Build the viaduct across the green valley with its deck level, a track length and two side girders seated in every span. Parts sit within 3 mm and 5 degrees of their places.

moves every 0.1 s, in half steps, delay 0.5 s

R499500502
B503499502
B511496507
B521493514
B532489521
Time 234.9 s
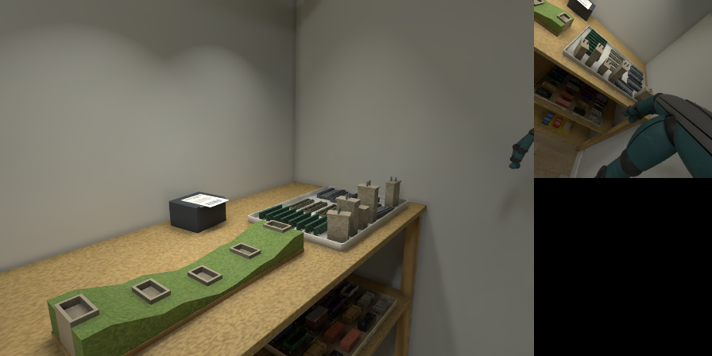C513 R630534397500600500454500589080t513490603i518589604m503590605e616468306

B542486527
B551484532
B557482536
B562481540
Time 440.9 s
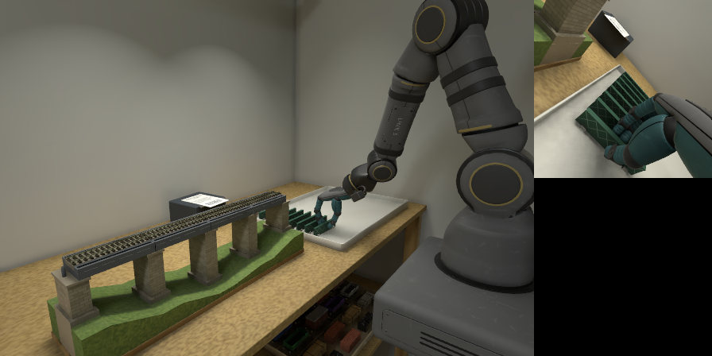C513 R540581454488599510426484565015t513525605i518552605m503553606e576472394

Rt500507500i500495500m500496501
Rt500506500
Rt500505500i500495500m500495500
Rt500505500i500495500m500494500
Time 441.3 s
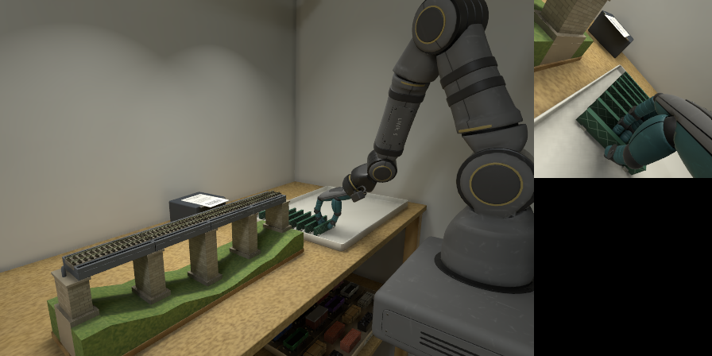C513 R540581454488599510426484565014t513525605i518552605m503553605e576472394

Ri500494500m500494500
Rt500502499i500498499m500499499
Rt501508497i500495498m500499498
Rt501514495i499492496m500498498
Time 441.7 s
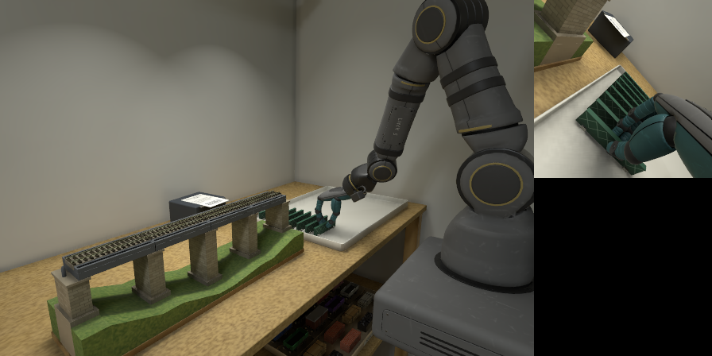C513 R540580454488599510426484565005t513531605i518548605m503549606e576472394

Rt502517494i499493496m500497499
hold
R500488503t502515494
R500472503i500491496m501496498
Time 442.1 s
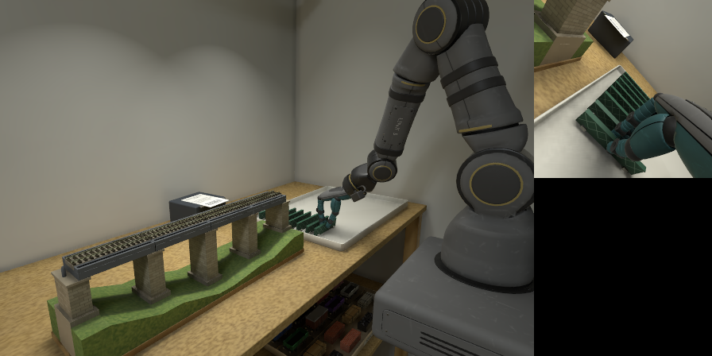C513 R540580454488599510426484565002t513531605i518545606m503546606e576472394

R496446501
R490424501
R472406502503500500500
R452400504504500502500
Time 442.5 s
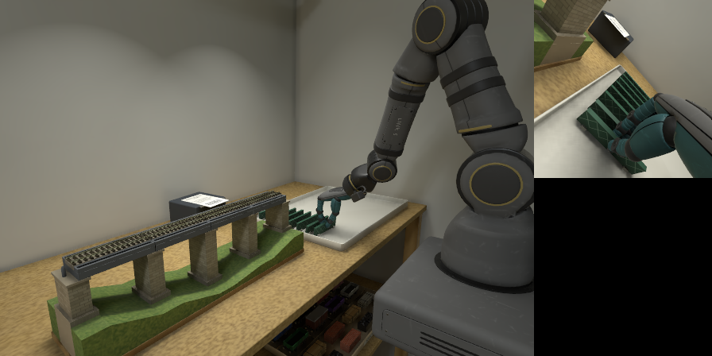C513 R540581454488599510426484565000t513533605i517546606m503546605e576472394

R431402505506500503500t501512496i499490496
R415412503506500503500
R408426496506500503500
R410440492506500503500
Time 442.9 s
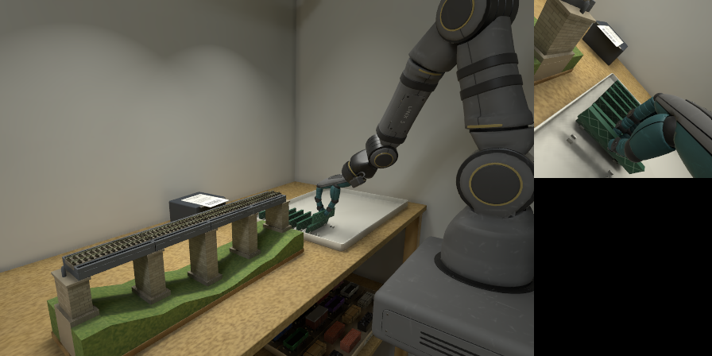C513 R539570454488599510426484565000t513534604i518546606m504547605e583469388

R415452486504500504500
R425462485504500504500
R433470481504500504500
R437474480
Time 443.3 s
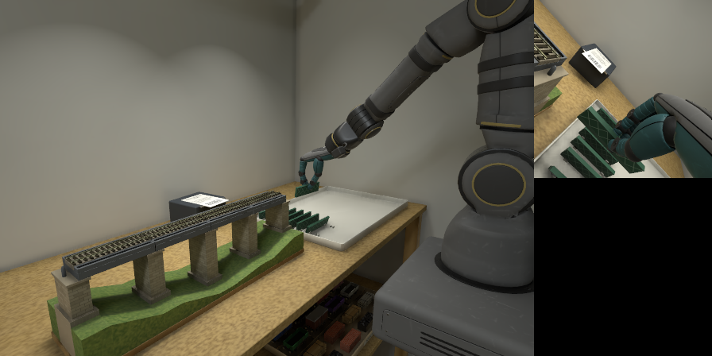C513 R526553455487598514426481564000t513533605i518546606m504547605e590467381

R436476476504502502500
R430478470504502502500
R424478467506502503500
R418478457507500504500
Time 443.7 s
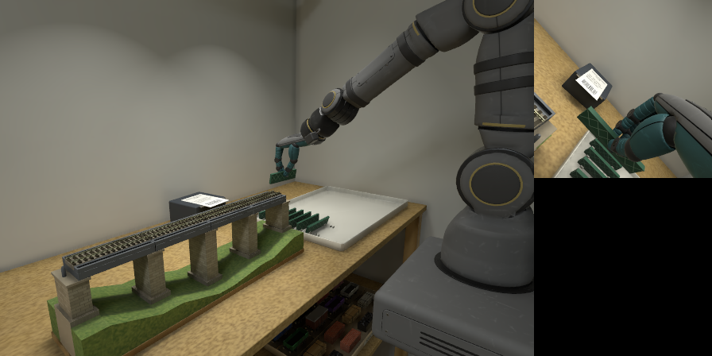C513 R511545452485597517426477563000t513533605i518546606m504547605e588468381

R410478445508500506500
R404482431508500506500
R406484421508500506500e462510509
R413488414507500504500e460512507
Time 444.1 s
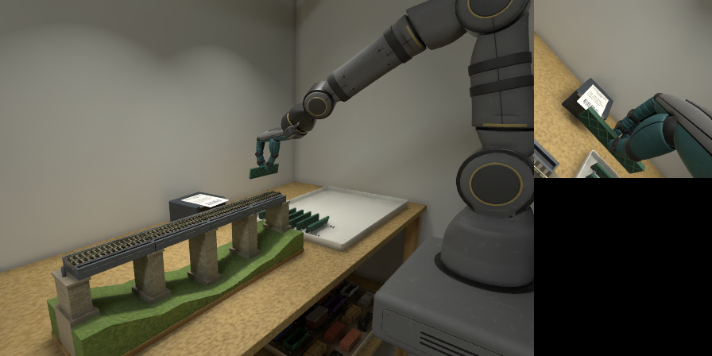C513 R499540447484597519426475563000t513533605i518546606m504547605e585468382

R419492409507500504500
R425498400507498504500
R429502396507498504500
R436504395507500504500
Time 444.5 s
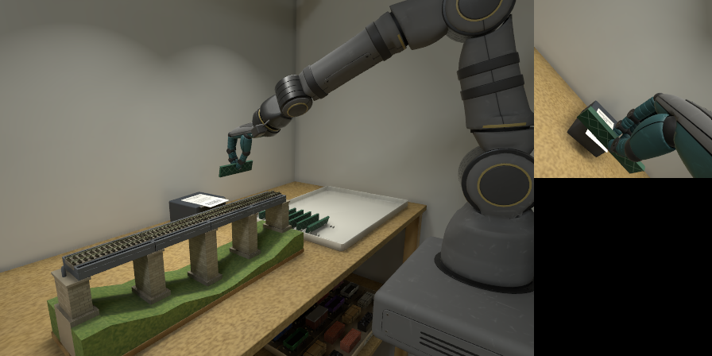C513 R482537437481595524427470562000t513533605i518546606m504547605e579469382

R441506391507500504500
R446508388507500504500
R451510387506498506500
R455514386504498504500
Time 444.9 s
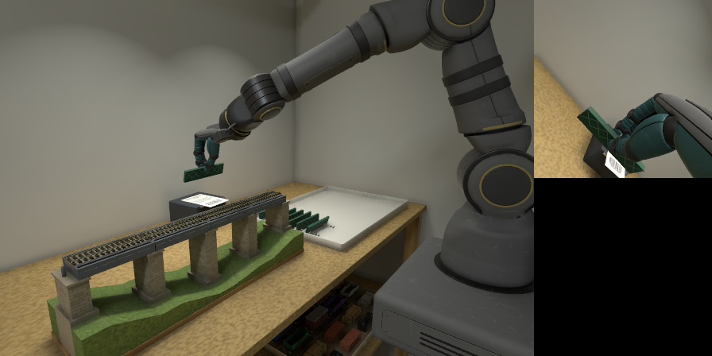C513 R467536419479594528428466560000t513533605i518546606m504547605e571471383

R456518387
R458520391504500502500
R462522401
R465520417
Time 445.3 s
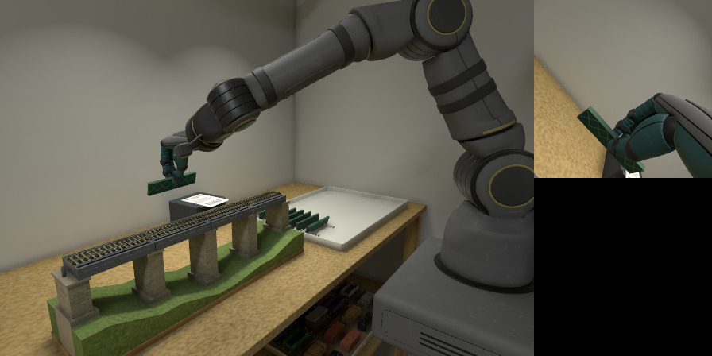C513 R455537399477592533429461558000t513533605i518546606m504547605e561475380

R469518433
R473516451
R477514467
R486508483
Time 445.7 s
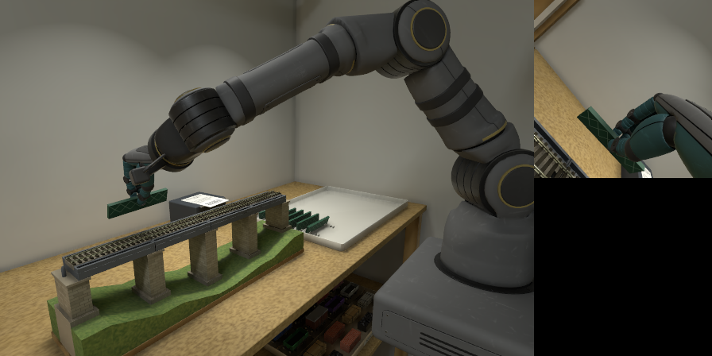C513 R447540378475590535429458557000t513533605i518546606m504547605e551482375

hold
R500500500
hold
hold
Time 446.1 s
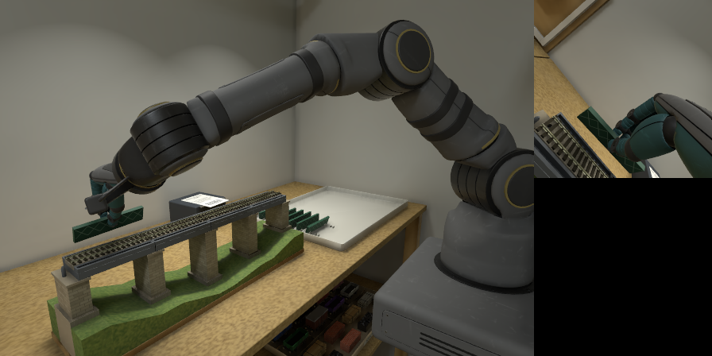C513 R441544366475590535429458557000t513533605i518546606m504547605e543490369

R500498503
hold
Rt502513495
Ri499492497
hold
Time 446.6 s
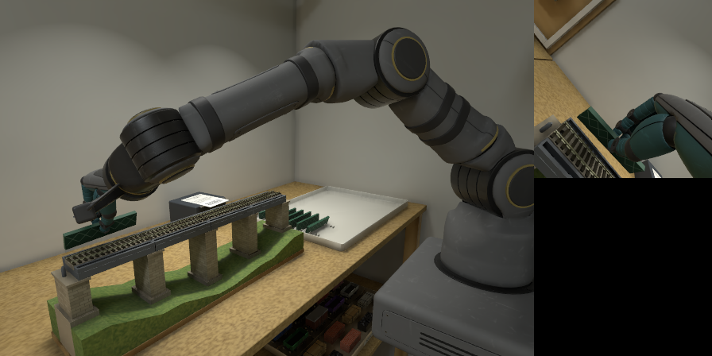C513 R440545364475590535429458557000t513533605i518546606m504547605e541492367

Rt501512495
Ri499491496
hold
hold
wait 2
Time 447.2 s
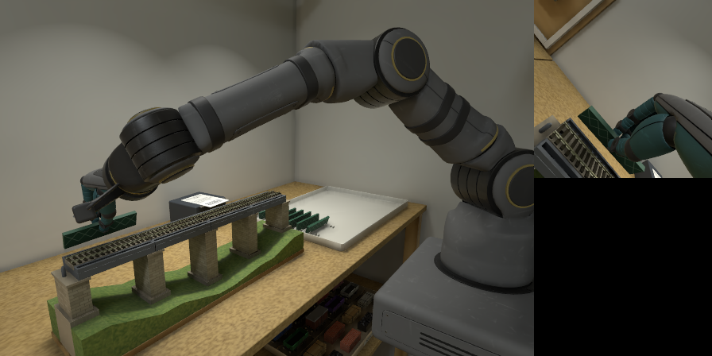C513 R440545364475590535429458557000t513534604i518546606m504547605e541492367

hold
hold
hold
R501498501
R500496500
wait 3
R500502503506500494500
R499504501510500490500
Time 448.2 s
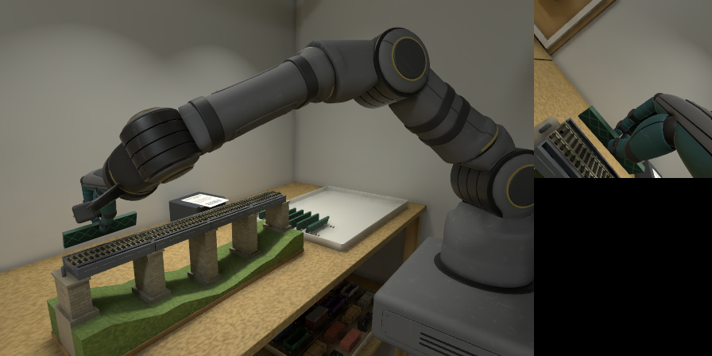C513 R440545364475590535429458557000t513534604i517546605m504546605e541492367

R500508500510500490500
R501510501
R501508504
R500508503
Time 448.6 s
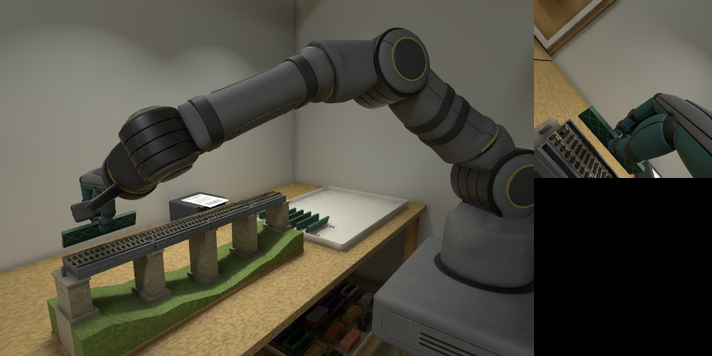C513 R440544364475590535429458557000t513534604i517546605m504546605e541493367

R503506500
R506502497499500499500
R501500499492502491500
R496498501485504484500
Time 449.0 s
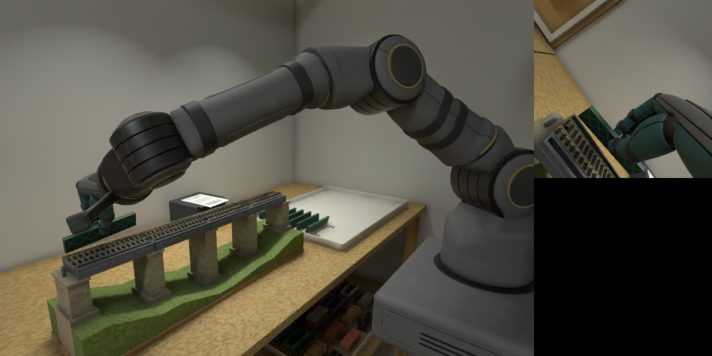C513 R440546364479589540427459554000t513534604i517546605m504546605e540495366

R490500504477504478500
R490500507474502478500
R493502510472502482500
R494504511473502487500
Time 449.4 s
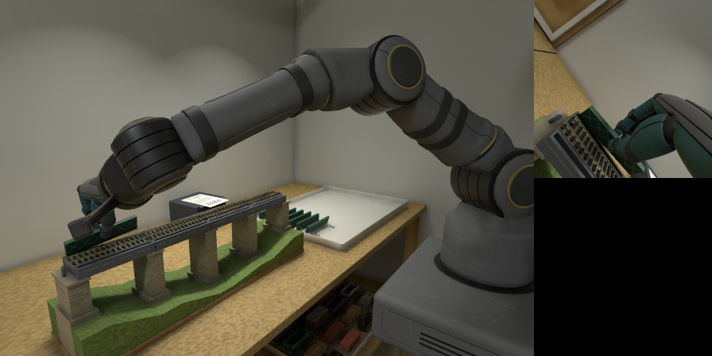C513 R440547364480590540427459555000t513534604i517546605m504546605e539495366

R497504511478500494500
R500506508482500498500
R501502507487500501500
hold
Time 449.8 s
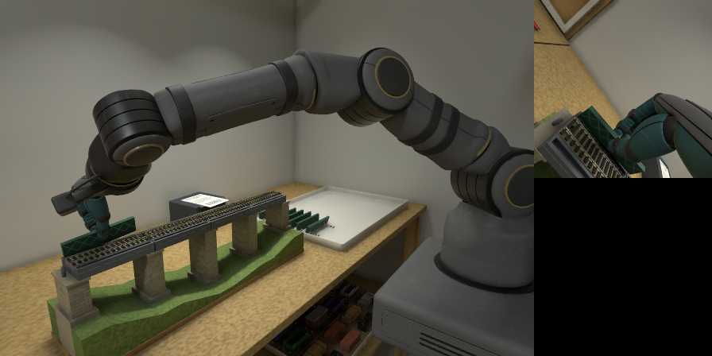C513 R439547364493596527424477561000t513534604i517546605m504546605e537499367

hold
hold
hold
Re502498490
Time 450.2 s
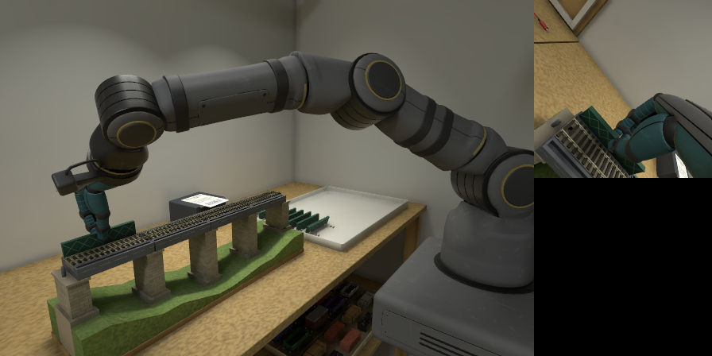C513 R438549365497599513424489564000t513533604i517546605m504546605e535500371

Re505494482
R501498501
Re506494480
hold
hold
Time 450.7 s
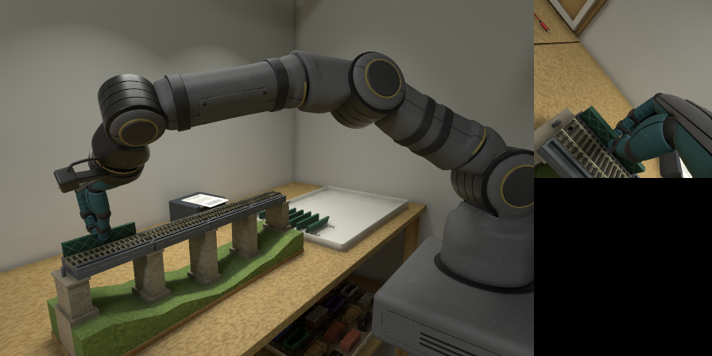C513 R438549365497599512424490564000t513534604i517546605m504546605e536499372

hold
Rt502510496i500493497m500496498
Rt501504499i500497499m500498500
Rt500499500i500501500m500501500
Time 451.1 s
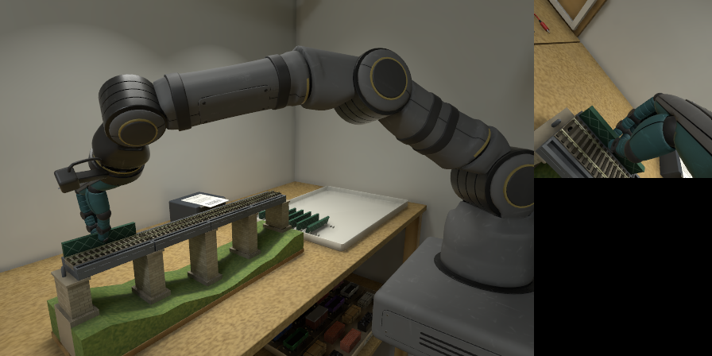C513 R438549365497599512424490564000t513533604i517546605m504546605e537498369

hold
Rt500499500i500502500m500502500
Rt500498500i500502500m500503500
Rt500496500i500504500m500505500
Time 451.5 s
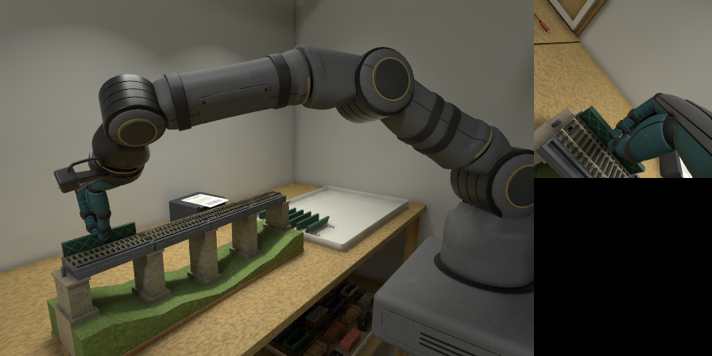C513 R438549365497599512424490564000t513533604i518546605m504546605e537498368

Rt500495500i500504500
hold
hold
hold
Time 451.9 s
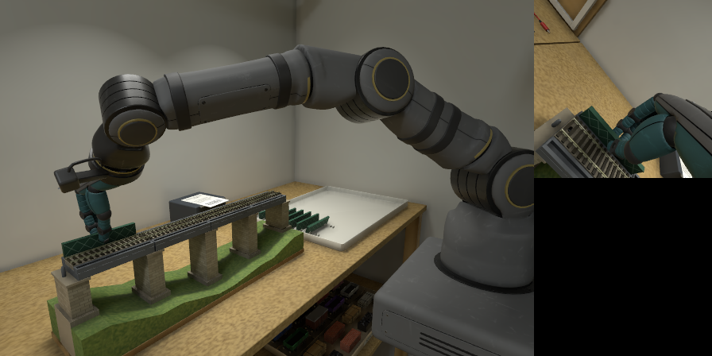C513 R438549365497599512424490564004t513531605i518548605m504548606e537498368

hold
hold
hold
hold
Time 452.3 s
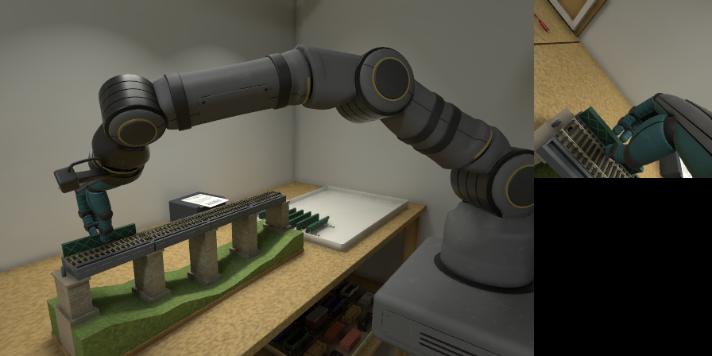C513 R438549365497599512424490564014t513526605i518553605m504553606e537498368

R501484501
R501468504
R505450511
R511444526
R523444550
R536450576
R550464596500500503500
R559476606
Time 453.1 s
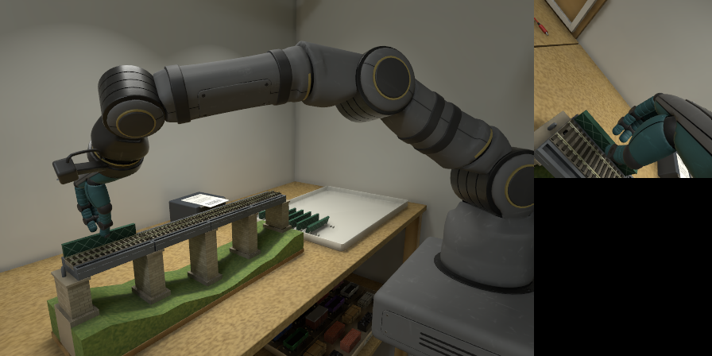C513 R438545365497599512424490564014t513526604i518553605m504553606e537498368

R566488611500502503500
R571496609
R575504608499502501500
R576508604
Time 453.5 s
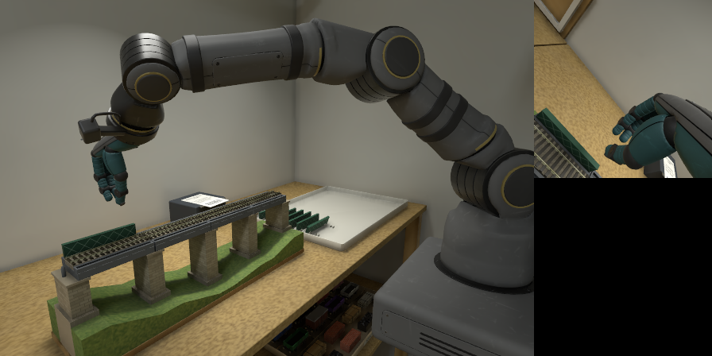C513 R443536375496599512424490564014t513526604i518553605m504553606e542491372

R582512601499500501500
R585516598500500503500
R587520594
R587522591500502503500
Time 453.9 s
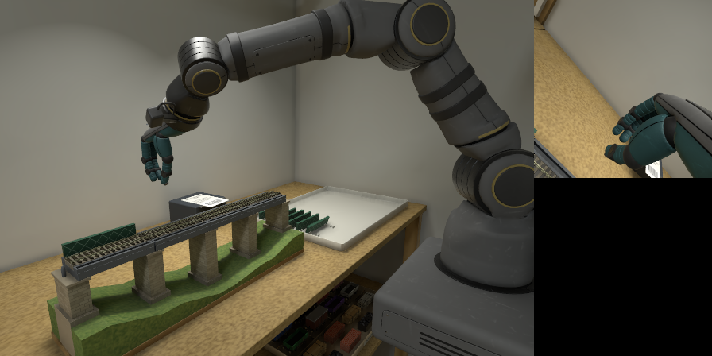C513 R455534395494599512424488564014t513526604i518553605m504553606e555479380

R590526589
R592528586499502501500
R595532583
R595534580499502501500
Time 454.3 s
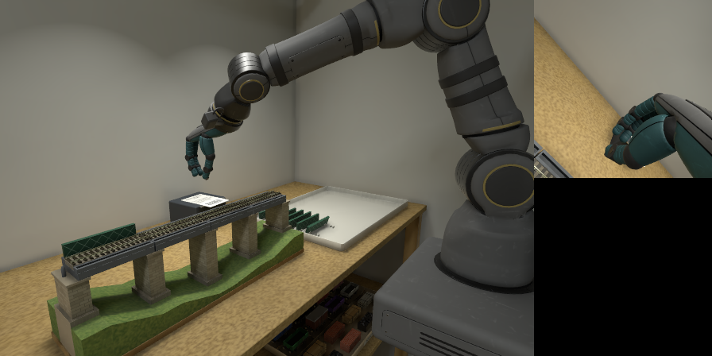C513 R470537413492599511424487564014t513526604i518553605m504553606e568472382

R597538576
R596542572500500503500
R583536559
R563530543
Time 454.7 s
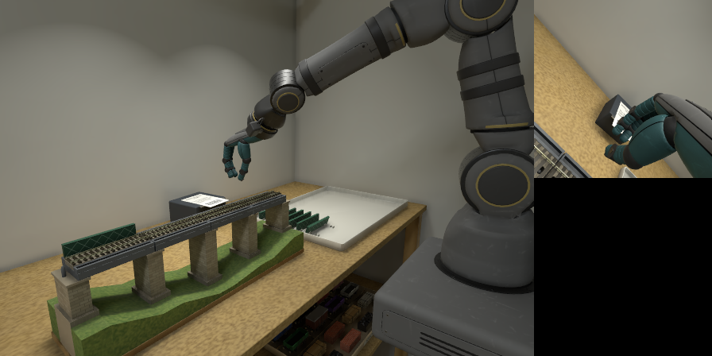C513 R487542429491599511425486565014t513526604i518553605m504553606e578469382

R549522531500500500500
R543522528
R543522528
R545526527
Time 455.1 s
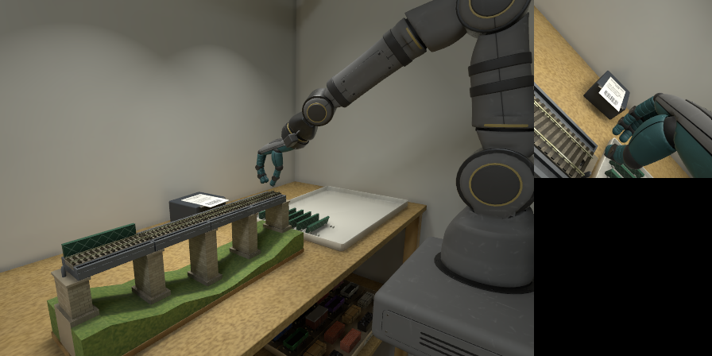C513 R504549442490599510426485565014t513526604i518553605m504553606e584468381

R546528525499500501500
R546530525
R546532525
R552542528501500501500
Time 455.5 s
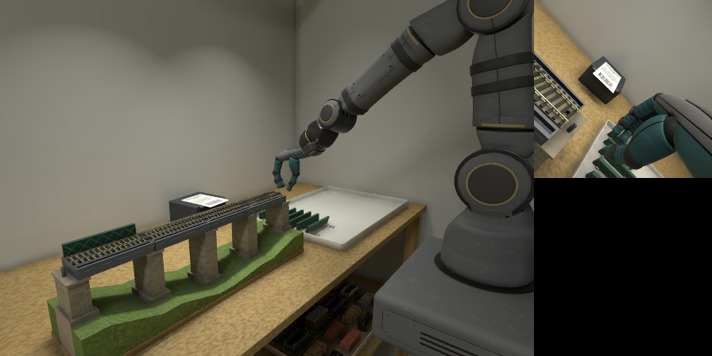C513 R513553448490599511426485566014t513526604i518553605m504553606e586468382

R561552530
R559560527
R546558520
R528550512
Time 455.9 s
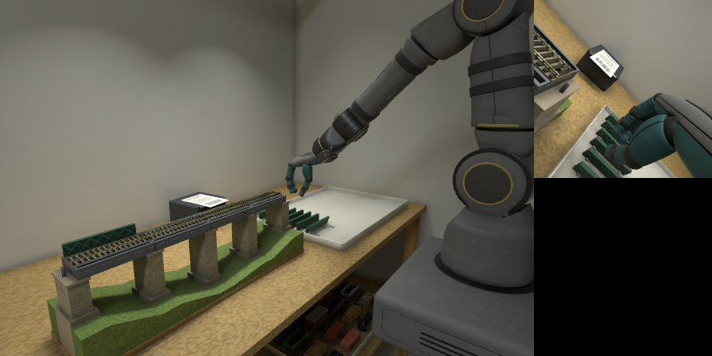C513 R522558452489599510426485566014t513526604i518553605m504553606e586468383

R515538507
R506524503
hold
hold
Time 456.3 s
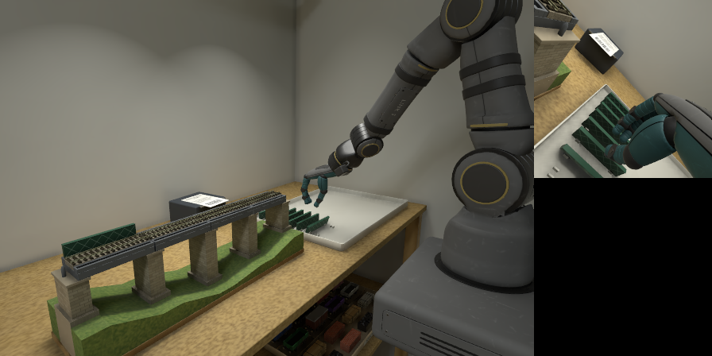C513 R532568457488599510426484566014t513526604i518553605m504553606e584469388

hold
hold
hold
hold
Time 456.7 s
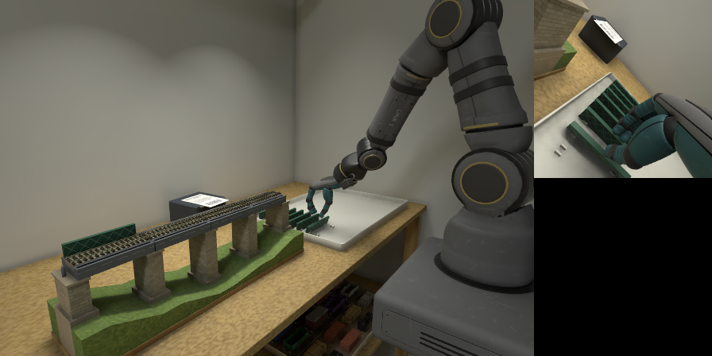C513 R535575458488599510426484566014t513526604i518553605m504553606e581471394

hold
R501502499
R503504497
R503508497
R503514500
R501520501
R501520501
R500518500
R500516500
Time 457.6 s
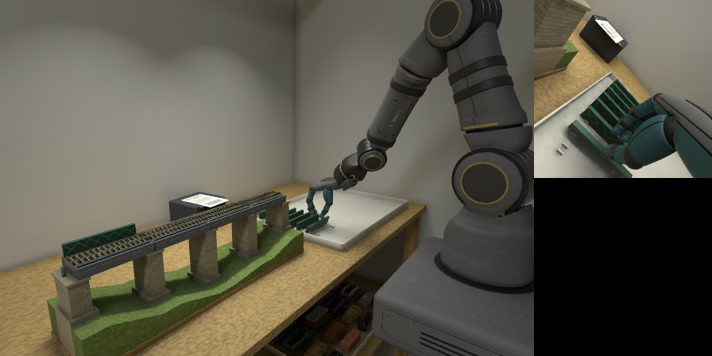C513 R535575458488599510426484566014t513526604i518553605m504553606e581471394

R500512500
R500508500
R499504501
hold
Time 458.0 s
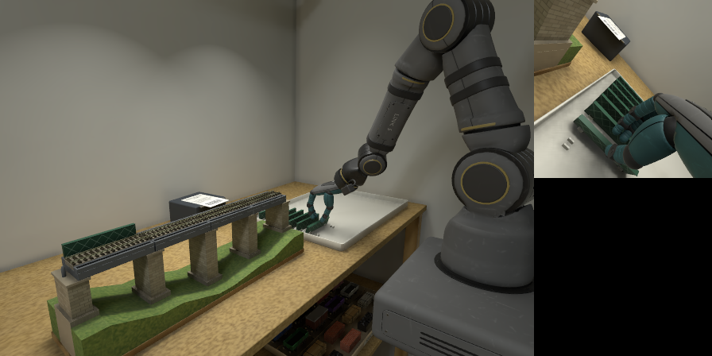C513 R536578458488599510426484566014t513526604i518553605m504553606e579472396

hold
R501500501
hold
Rt500503500i500497500m500497500
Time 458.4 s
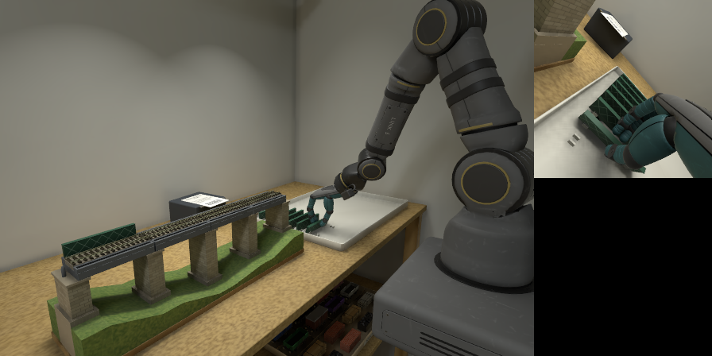C513 R536581458488599510426484566014t513526604i518553605m504553606e578473398

Rt500505500i500494500m500494500
Rt500505500
Rt500505500i500494500m500494500
Rt500505500i500494500m500494500
Rt500502499i500497499m500499499
R500500500t500508497i499495497m500498498
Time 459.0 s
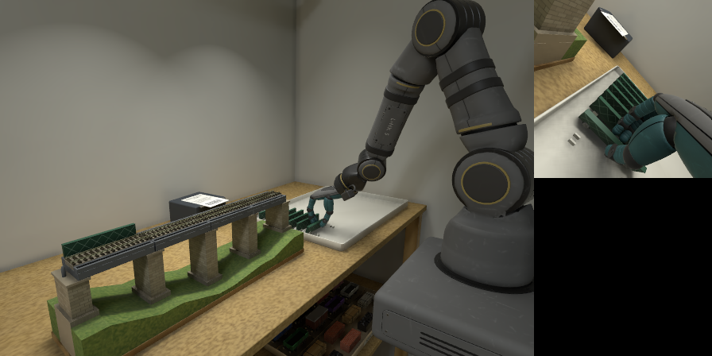C513 R536581458488599510426484566013t513527605i518552606m504552606e577473398

Rt501513495i499492496m500496497
R500498500t501514494i499492495
R500482500t502514495i500490496m500495498
R500460500t501513495
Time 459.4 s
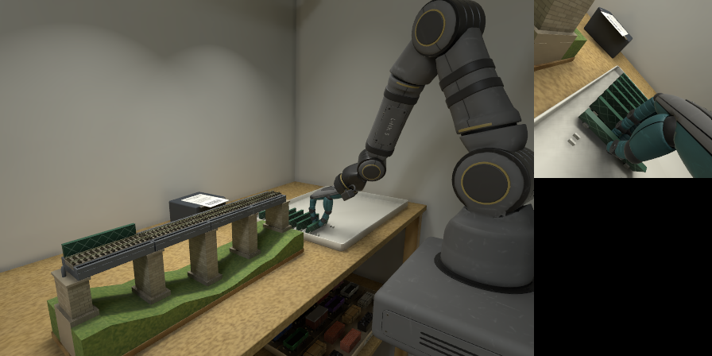C513 R536581458488599510426484566003t513531605i518546606m504546606e577473398

R494432500501500501500t501512496m500494497
R489410497
R471394489504500502500
R455388482504500502500
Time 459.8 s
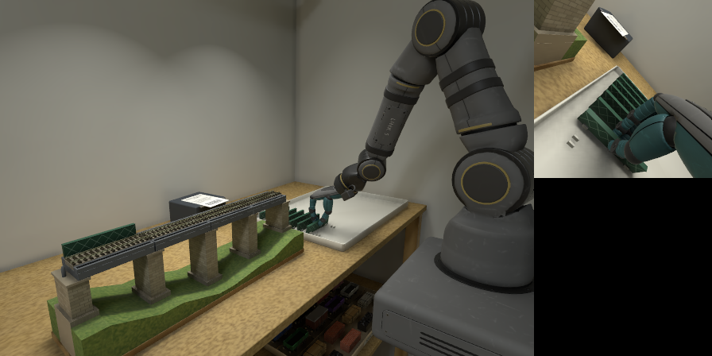C513 R536581458488599510426484566000t513533604i517546605m503546605e577473398

R440398474506500503500
R432410468506500503500
R423420460506500503500
R415424451507500504500
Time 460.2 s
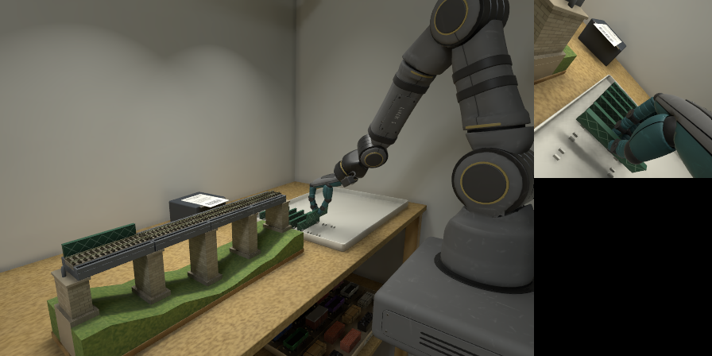C513 R535570457488599511426484565000t513533604i519545606m503546605e583470390

R408432441506500506500
R404438431506500506500
R404448422507498504500
R405458417507498504500e455516427
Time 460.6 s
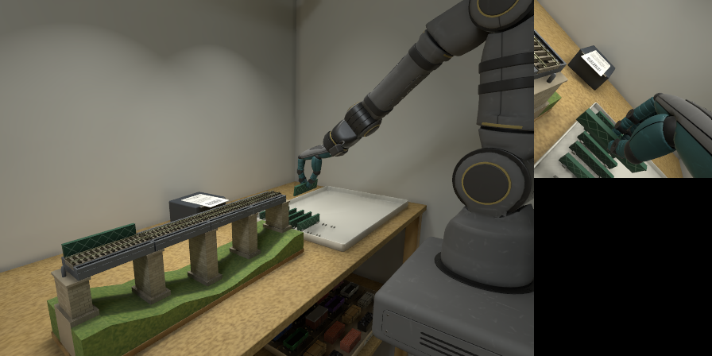C513 R525551453487598514426481565000t513532604i519545606m503546605e590467378

R408466411507498504500e453524421
R409474407507500504500e453532418
R412480401507500504500e457538420
R416484400507498504500t502513495m501495498e460546420
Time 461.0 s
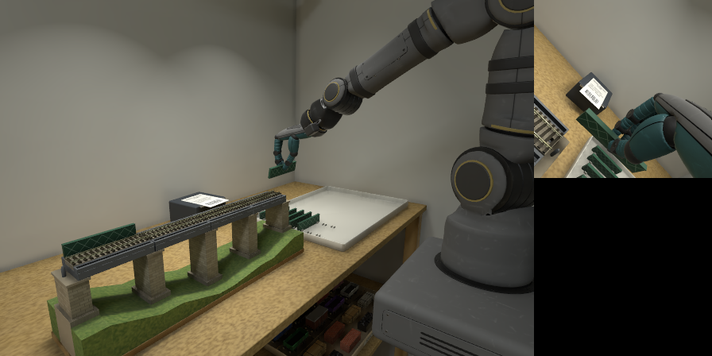C513 R509538443484597519427476564000t513532604i519545606m503546605e588468369

R421490396507498504500e464552421
R425494395508498506500e468560423
R428500392
R432504391507498504500
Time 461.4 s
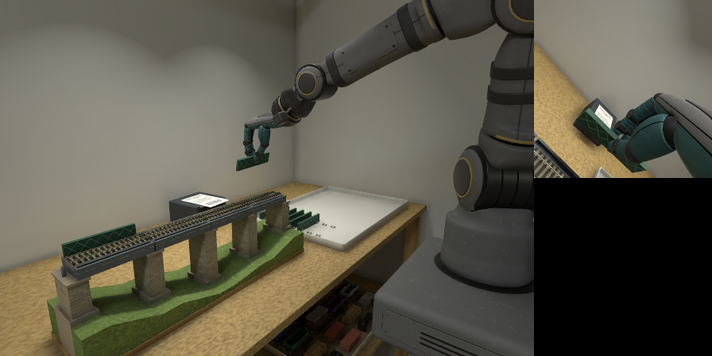C513 R492531427482595524427471562000t513532604i519545606m503546605e580472355

R435512388507500504500
R438516388507500504500
R441524388504500504500
R444530391504498504500
